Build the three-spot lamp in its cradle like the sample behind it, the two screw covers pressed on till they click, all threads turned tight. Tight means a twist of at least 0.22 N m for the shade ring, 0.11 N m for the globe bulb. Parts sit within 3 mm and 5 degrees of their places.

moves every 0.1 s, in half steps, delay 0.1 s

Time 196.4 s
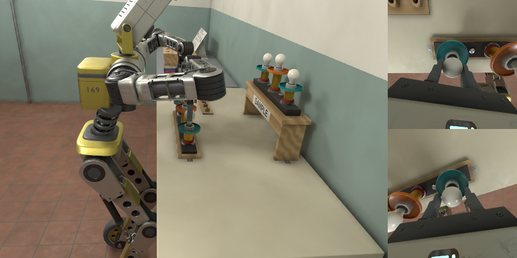C526 R503619524500600500509500400056e515562452 L495619598500600500477500403043e455564659

R500500500500380500500 L502500500500620498500
R500500500500380502500 L502500500500620498500
R500500500500380502500 L502500500500620500500e500502502
R500502500500378500500 L502500500500622500500
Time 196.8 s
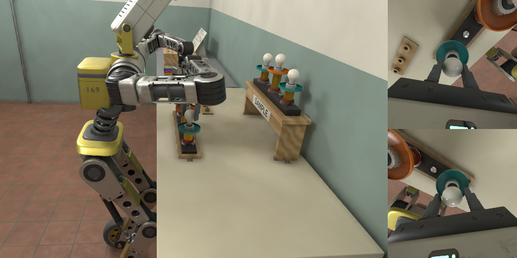C526 R503619524500600500583500444056e516565453 L495619598500600500410500457043e455566659

R500500500502378500500 L502500500500622498500
R500500500500380500500e502510500 L502500500500620500500e500502502
R500500500500380500500 L502500498500620500500
R500500500500378500500 L502500498500622498500
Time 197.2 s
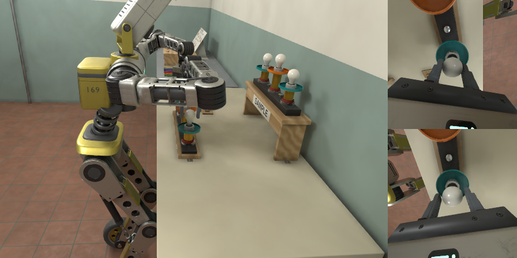C526 R503619524500600500595500530056e516568453 L495619598500600500410500544043e456566659

R502500500500378500500 L502500498498622500500e500502500
R500500500500380500500 L500500498498620500500
R500502500500380502500e502510502 L500500498500620498500
R500502500500380502500 L500500498500622498500
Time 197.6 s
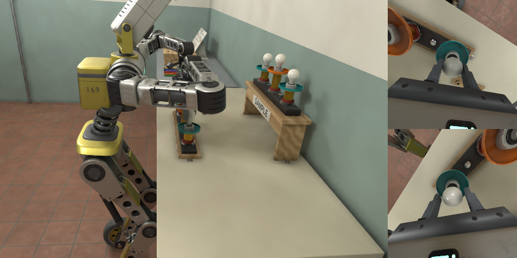C526 R503619524500600500536500593056e517571453 L495619598500600500478500597043e456567659

R500500500500380500500 L500500498498622500500
R500500500500378500500 L500500498500620500500
R500500500500386500500 L500500498500612500500
R500500498500428500500 L500500500500572500500e496498502
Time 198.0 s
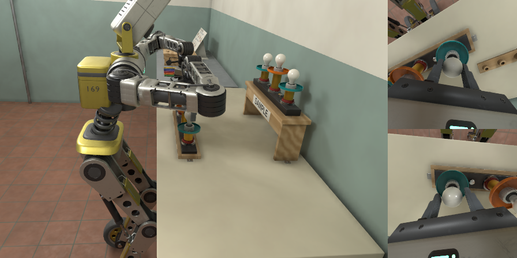C526 R503619524500600500450500587056e517574454 L495619598500600500562500579043e456568659

Re498494498 L500500500500528500500
hold
hold
R500500502500450500500 L500500500500496500513
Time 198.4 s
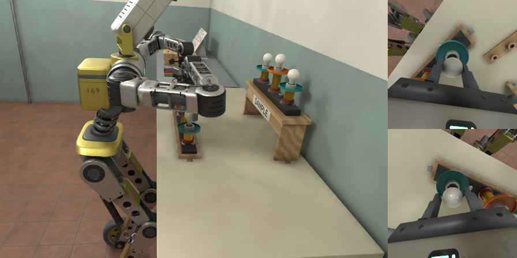C526 R503619524500600500433500574056e517574453 L495619598500600500577500563043e456568659

R500500500500400500500 L500500500500486500500
R500500500500382502500 L500500500500446500500
R500500500500388502480 L500500500500404500500e498492502
R502500500500432500500 L500500500500384500500
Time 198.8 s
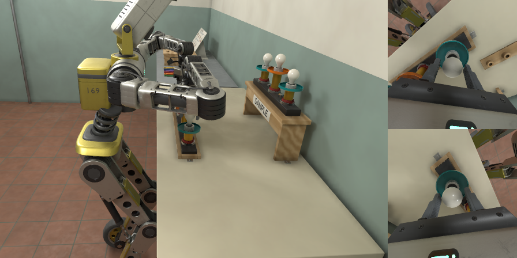C526 R503619524499600500401500516052e517576454 L495619598500600500557500582056e456568659

R500500500502486500500 L500500500500380500500
R500500500500550498500 L498502500500378500500
R500502500500596498500 L500500500500378500500e498492500
R500502500500616500504 L500500500498380500500
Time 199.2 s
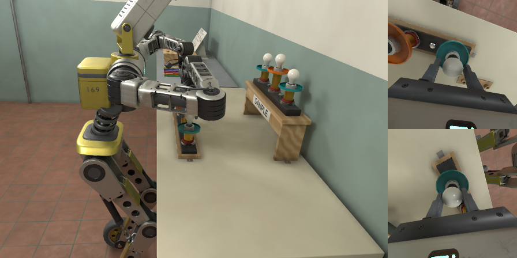C526 R503619524500600500402500521043e517577454 L495619598500600500472500596056e456567659

R500502500500620500500 L500500500498380500500
R500502500498622500500e500484500 L500500500500378500500
R500502500498622500500 L500500500500378500500
R502502500500622498500 L500502500500380500500
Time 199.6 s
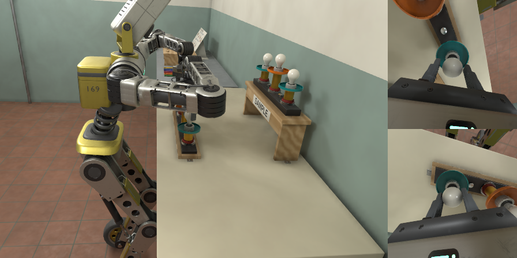C526 R503619524499600500455500589043e517574453 L495619598500600500408500538056e456566659

R502502500498620498500 L500502502500380502500
R502502498498620500500e498486500 L502498500500380500500
R500502498500622500500 L500498500500378500500e496492498
R500502498498622500500 L500500500500378500500
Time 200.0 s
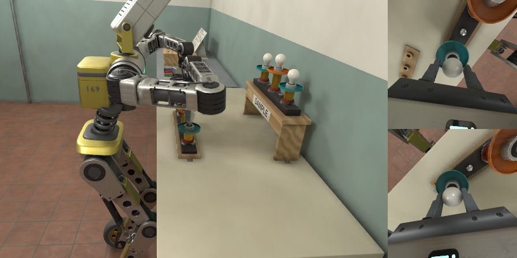C526 R503619524500600501541500591043e517572453 L495620598500600500412500452056e456566659

R500502498498620500500 L502498498500380500500
R500502498498620500500 L500500498500380500500
R500502498500622500500e496482498 L500500500500378500500e498492500
R500502498500622500500 L500502500500378500500
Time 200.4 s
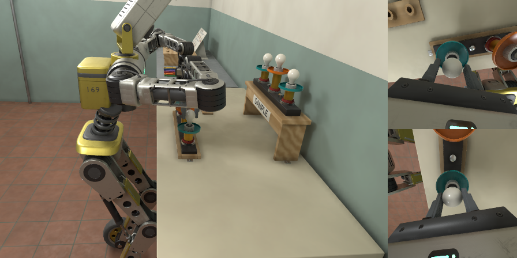C526 R503619524500600500597500525043e516570453 L495619598500600500482500402056e456565659

R500502498500620502500 L500500500500380500500
R500502498498620502500 L500500500500380500500
R498500498498622500500 L500500500500378500500e498490498
R498500498500622500500e496482502 L500500500500378500500
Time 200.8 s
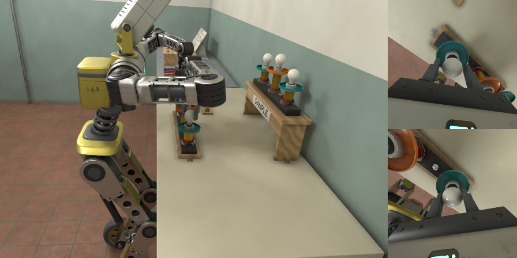C526 R503620524500600500580500440043e516566453 L495620598500600500566500425056e455564659

R498500498500620500500 L500498500500380500500
R498500498500620500500 L498500500500380500500
R498500498500620502500e494478499 L500500500500388500481
R498500498500620502500 L500500500500432500500
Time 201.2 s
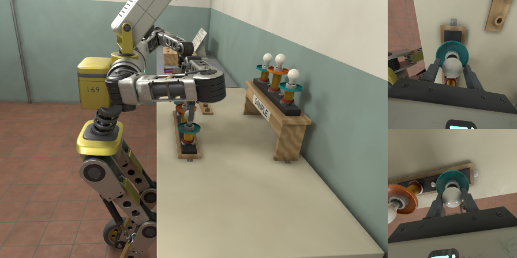C526 R503620524500600500503500400043e515563452 L495620598500600500600500504056e455562658

R498500500500622500500 L500500498500486500500
R498500500498622500500 L500500498500550500500
R498500500500612500500 L500500498500588500500e500502502
R498500500500570500500 L500500498500568500500
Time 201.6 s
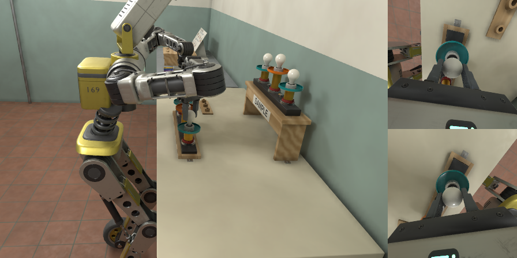C526 R503620524500600500424500435043e514559452 L495620598500600500600500499043e455563658

R498500500500526500500 L500500498500528500500
hold
hold
R500500500500496502513 L500500498500550500500
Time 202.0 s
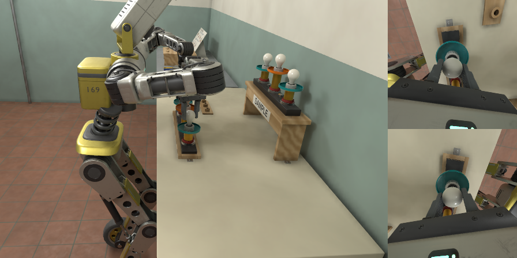C526 R503620524500600500412500453043e514557453 L495620598500600500598500478043e455563658

R500500500500486502500 L500500498500600500500
R498500500500446500500 L500500498500620502500e502500500
R500500500500404500500 L500500498500622502500
R500500500500382500500 L500500500500622500500
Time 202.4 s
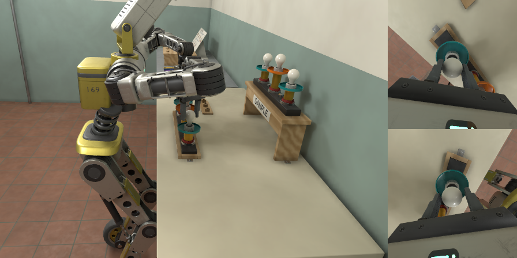C526 R503620524500600500428500430056e514558453 L495620598500600500562500422043e455563658

R502500500502380500500 L500500500500622500500e500504500
R500500500502380500500 L500500500500622500500
R500500500500380500500e502508498 L500500500500622500500
R500500500500378500500 L500500500500622500500
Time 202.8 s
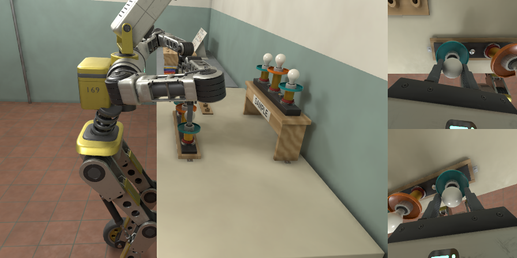C526 R503620524500600500509500400056e515563452 L495620598500600500477500403043e455564659

R500500500500378500500 L500500500500620500500e500502502
R500502500500380500500 L500500500500620500500
R500500500500380500500 L500500500500622500500
R500500500500378500500 L500500500500622500500e500504502
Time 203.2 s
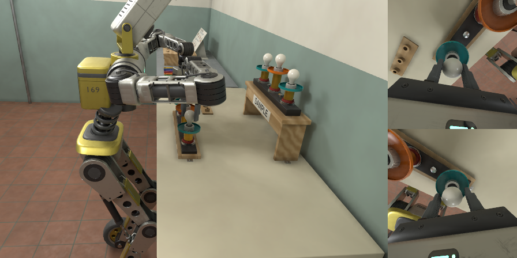C526 R503620524500600500583500444056e516565453 L495620598500600500410500457043e455565659

R500500500500378500500 L500500500500620500500
R500500500500380500500 L500500500500620500500
R500500500500380500500 L500500500500622500500e500498500
R500500500500378500500 L500500500500622498500
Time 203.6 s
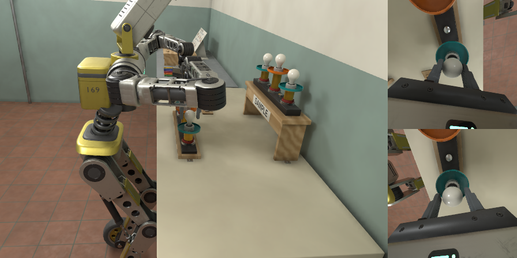C526 R503620524500600500595500530056e516569453 L495620598500600500410500544043e456567659

R500500500500378502500e502510500 L500500500500622500500
R500500500500380502500 L502500500500620500500
R500500500500380500500 L502500500498620500500
R500502500500380500500 L502500500500622500500
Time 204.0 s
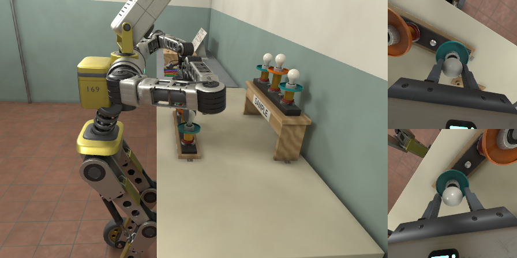C526 R503620524500600500536500593056e517572453 L495620598500600500478500598043e456567659

R500502500500380500500e500506498 L502500500500622500500
R500500500500378500500 L502500500498620498500e496500500
R500498500500386500500 L500500500498612498500
R502500500500428500500 L500500498500572500500
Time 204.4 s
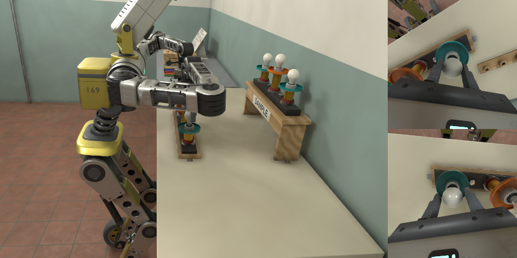C526 R503620524500600500450500587056e517573453 L495620598500600500562500579043e456568659

hold
L500500498500504500500
hold
R500500500500492502500 L500500500498500500513
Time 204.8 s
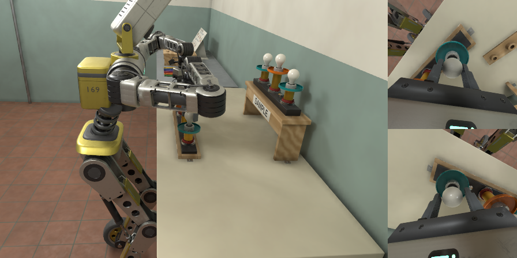C526 R503620524500600500433500574056e517574453 L495620598500600500577500563043e456568659

R500500500500450502500 L500500500498496500500
R500500500500406500500 L500500498500486500500
R500500500500384500500 L500500500500446500500
R500500500500388500480 L500500500500404500500
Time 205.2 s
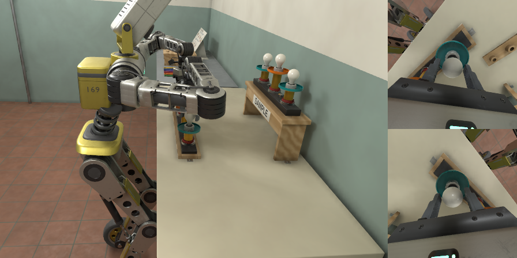C526 R503620524500600500407500536056e517576454 L495620598500600500571500570056e456568659

R500500500500432500500 L500500500500382500500e500492498
R500500500500486500500 L500500500500380502500
R500500500500550500500 L500500500500380500500
R500500500500596500500 L500500500500378500500
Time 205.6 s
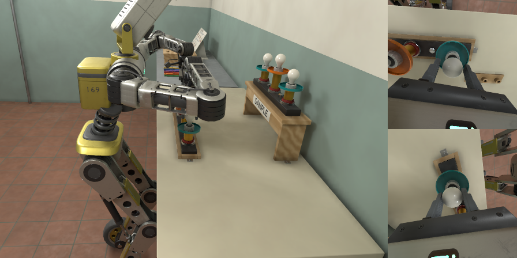C526 R503620524500600500401500511043e517577454 L495620598500600500483500599056e456567659

R500500500500618500500e498484496 L500500500500378500500e498492500
R500500500500620500504 L500500500500380500500
R500500500500620498500 L500500500500380500500
R500500500500622498500 L500500500500380500500
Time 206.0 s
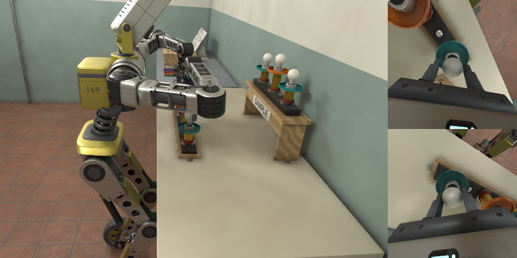C526 R503620524500600500436500577043e517575453 L495620598500600500419500558056e456566659

R500500500500622500500 L500500500500378500500e498494500
R500500500500620500500 L500500500500378500500
R500500500500620500500e498484498 L500500500500380500500
R500500498500622500500 L500500500500380500500
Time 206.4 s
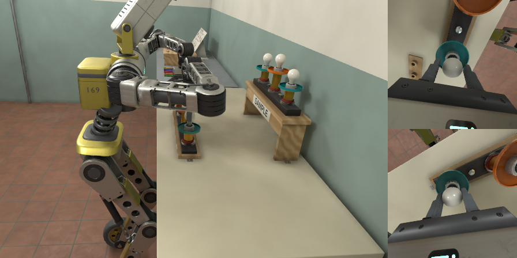C526 R503620524500600500520500598043e517573453 L495620598500600500404500473056e456566659

R500500498500622500500 L500500500500378500500e498494500
R500500498498622500500 L500500500500378500500
R500500498498620500500 L500498498500380500500
R500500498500620500500 L500500498500380500500e498494502
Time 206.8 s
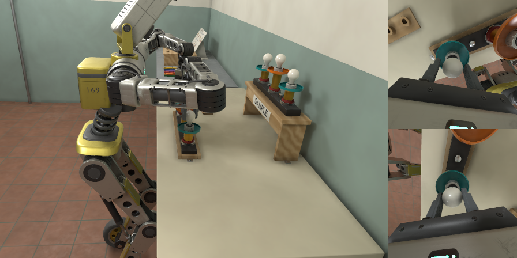C526 R503620524500600500589500545043e516570453 L495620598500600500461500408056e455565659

R500500498500622500500 L500500500500380500500
R500500498500622500500e496478500 L500500500500378500500
R500500498498620500500 L500500500500378500500
R498500498498620500500 L500500500500380500500e500490496
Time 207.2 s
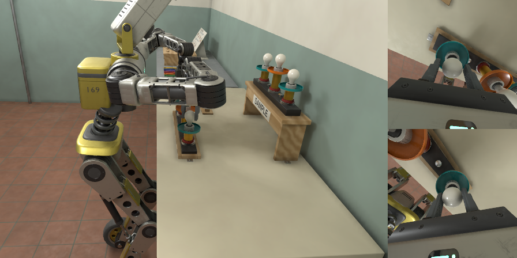C526 R503620524500600500591500459043e516567453 L495620598500600499548499412056e455564659

R498500498500620500500 L500500500500380500500
R498500498500622500500 L500500500500378500500
R498500498500622500500 L498500500500378502500
R498500498500620502500 L500500500500388502480
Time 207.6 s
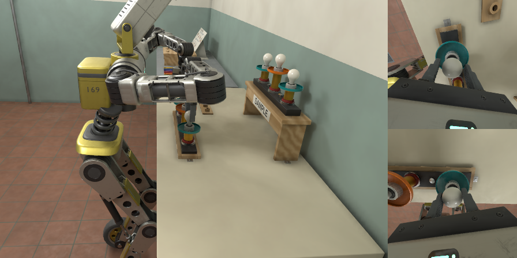C526 R503621524500600500525500403043e515564452 L495620598500600500598499483056e455563658

R498500500500620502500e496480502 L500500498500432500500
R498500500500620500500 L500500498500488500500
R498500500500620500500 L500500498500550500500e500496500
R498500500500614500500 L500500498500588500500
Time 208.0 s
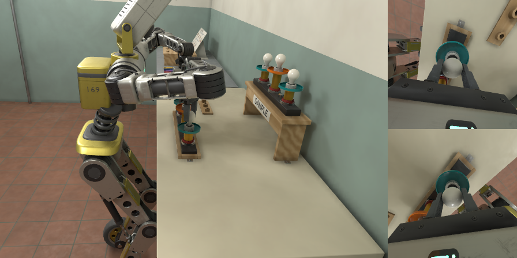C526 R503621524500600500432500427043e514560452 L495620598500600500600500508043e455563658

R498500500500572500500 L500500498500568500504
R500500500500526500500 L500500498500528500500
hold
hold
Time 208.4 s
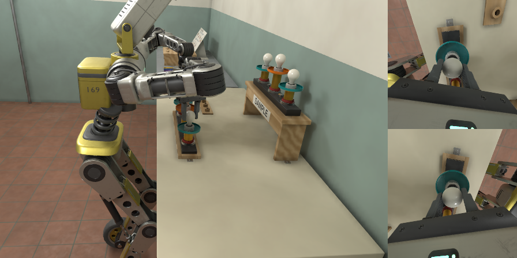C526 R503621524500600500412500452043e514559452 L495620598500600500598500479043e455563658

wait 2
R500500500500496500513 L500500498498552500500
R500500500500488500500 L500500498498602500500e498498500
R500500500500450500500 L500500498500620500500
R500500500500410500500 L500500498500620498500
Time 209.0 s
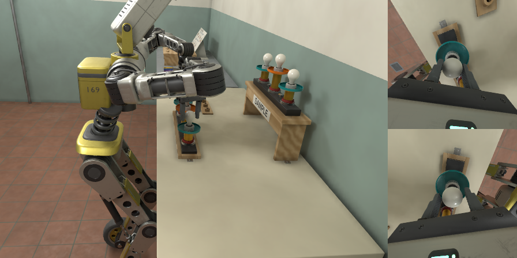C526 R503621524500600500416500445056e514560453 L495620598500600500577500437043e455563658

R500498500500392500500 L500500500500622500500
R500498500500388500500 L500500500500622500500
R500500498500388500500e502510498 L500500500498620500500e496502502
R500502500500388500500 L500500500500620500500
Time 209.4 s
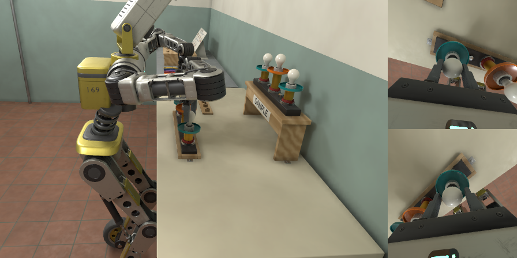C526 R503620524500600500470500405056e515562453 L495620598500600500510500401043e455565659

R500500500500388500500 L500500500500622500500
R500500500500386500500 L500500500498622500500
R500500500500386500500 L500500500500622500500e498504504
R498500500500388500500 L500500500500620500500
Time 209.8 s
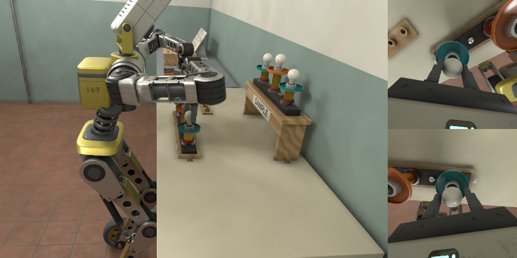C526 R503620524500600500551500414056e516565452 L495620598500600500429500430043e456566659

R500500500500388500500 L500500500500620500500
R500500500500388500500e502508500 L500500500500622500500e498502502
R500500500500388500500 L500500500500622500500
R500500500500388500500 L500500500500620500500
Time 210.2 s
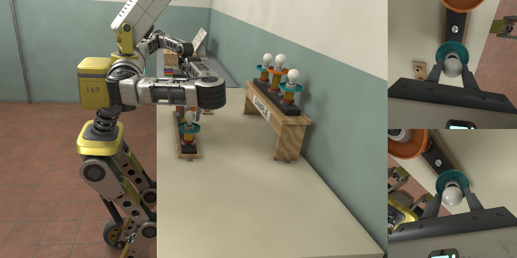C526 R503620524500600500598500480056e516568453 L495621598500600500401500512043e456566659

R500500500500386502500 L500500500500620500500e500500500
R500500500500386502500 L500500500500622500500
R500500500500388500500 L500500500500622500500
R500502500500388500500e502508500 L502500500500622500500
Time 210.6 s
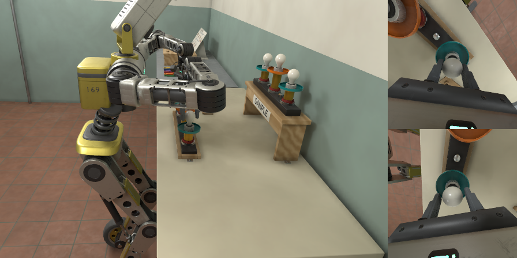C526 R503620524500600500581500559056e516571453 L495621598500600500447500585043e456567659

R500500500500388500500 L502500500500620500500
R500500500500388500500 L502500500500620500500
R500500500500388500500 L500500500500622500500
R500500500500394500500 L500500500500614498500
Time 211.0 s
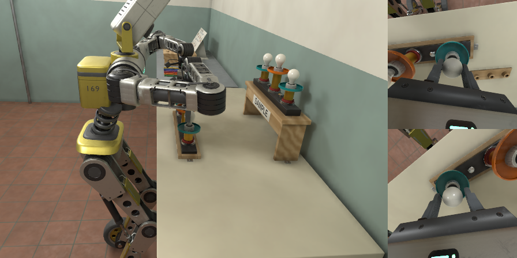C526 R503620524500600500511500599056e517573453 L495621598500600500533500594043e456568659

R500500500500434500500 L500500500500572500500e498498500
R500500500500476500500e500500500 L500500498500526500500
hold
hold
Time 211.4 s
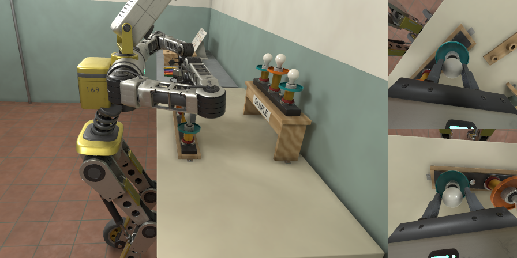C526 R503621524500600500461500592056e517575453 L495621598500600500577500563043e456568659

R500502498500454500500 L500500498500496500513
R500502498500408500500 L500500498500486500500
R500500500500390500500 L500500500500452500500
R500500502500388500500 L500500502500414500500
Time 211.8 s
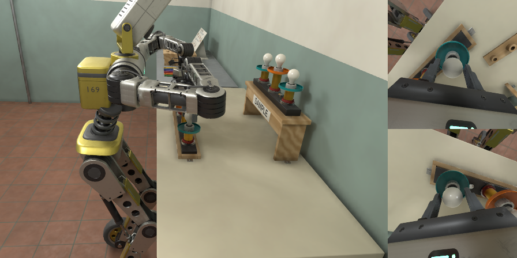C526 R503621523500600500433500575056e517575453 L495621598500600500575500567056e456568659

R500500502500388500500e502506502 L500500500500396500500
R500500500500396500481 L500500500500392500500
R500500498500436500500 L500500500500392500500
R500500500500488500500 L500500500500392500500e498496500
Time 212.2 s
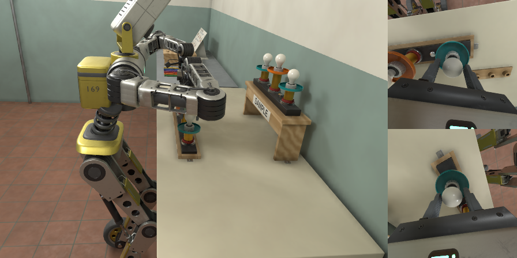C526 R503620524500600500400500497043e517577454 L495621598500600500504500600056e456568659

R500500500500550500500 L500500500500392500500
R500500500500596500500e500490500 L500500500500392500500
R500502500500616500500 L500500500500392500500
R500502500500620500500 L500500500500392500500
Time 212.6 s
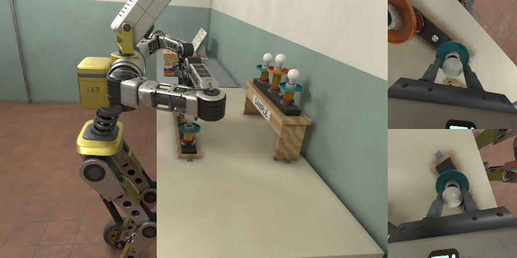C526 R503620524500600500405500530043e517577454 L495621598500600500439500579056e456567659

R500502500500620500500e498484498 L500500500500392500500
R500502500500620500500 L500500500500392500500e496494500
R500502500500622500500 L500500500500392500500
R500502498500622500500 L500498500500392500500
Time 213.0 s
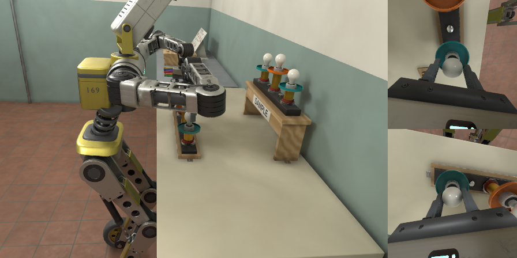C526 R503621524500600500463500593043e517574453 L495621598500600500401500511056e456567659

R500502500500620500500 L500500500500392500500
R500502500500620500500 L500500500500392500500e498494500
R500502500500622500500 L500500500500392500500
R500502500500622500500 L500500500500400500480
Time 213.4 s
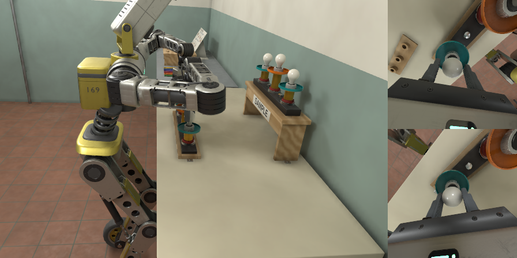C526 R503621524500600500549500587043e517572453 L495621598500600500423500436056e455566659

R500502500500620500500 L500500500500438500500
R500502498500620500500e498486500 L500500500500490500500
R500502498500622500500 L500500500500550500500
R500502500500622500500 L500500500500596500500
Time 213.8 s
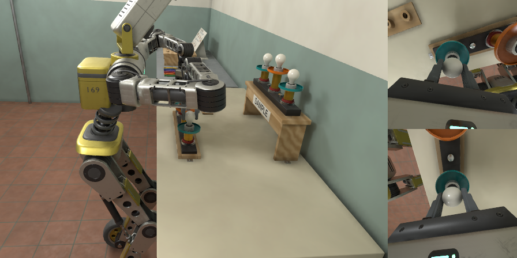C526 R503621524500600500599500516043e516570453 L495621598500600500458500409043e455565659

R500502500500620500500e498486500 L500500500500616500500
R500502500500620500500 L500500500500620500504
R500502498500620500500 L500500498500622498500e500498498
R500502498500620500500e496484500 L500500498500622500500
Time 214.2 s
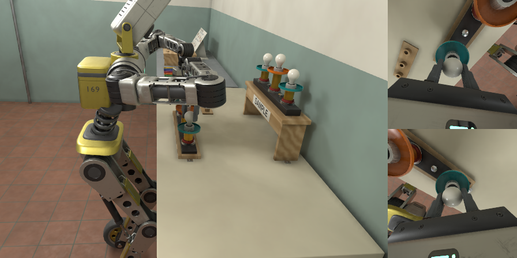C526 R503621524500600500566500425043e516566452 L495621598500600500403500476043e456566659

R500502500500622500500 L500500498500620500500
R500502500500622500500 L500500500500620500500
R500502500500620500500 L500500500498620500500
R500502500500620500500e496482502 L500500500498622500500
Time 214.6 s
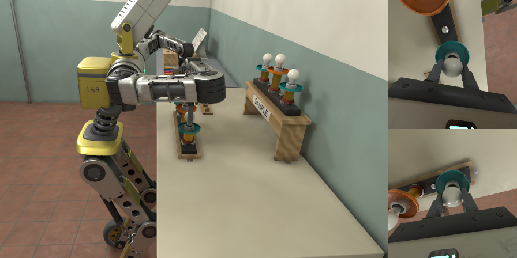C526 R503621524500600500483500401043e515563452 L495621598500600500420500560043e456567659

R500502500500622500500 L500500498500622500500e500500502
R500502498500614500500 L500500498500620500500
R500500498500574500500 L500500500500620500500
R500500500500530500500 L498500500498614500504e496504502
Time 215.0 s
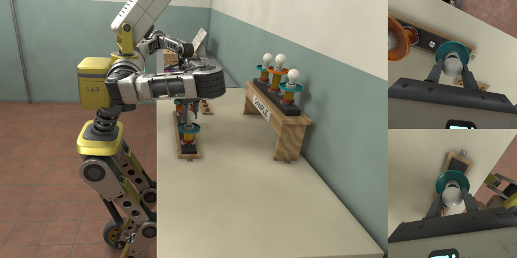C526 R503621524500600500421500439045e514560452 L495621598500600500485500599044e456567659

L500500500500574500500
L500500500500530500490
L500500500500508500504
hold
